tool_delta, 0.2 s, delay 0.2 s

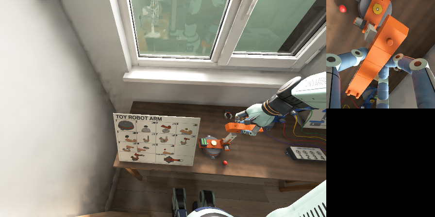R 381 495 294, -12 98 13, 3 -13 99, 21, tips 0 -31 147, 7 10 142, -7 10 142. Base. Camera 724, 0 78 63, 100 0 0

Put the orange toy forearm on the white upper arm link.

R501479501496500500485t500534482i500477493m499478494 B500500500
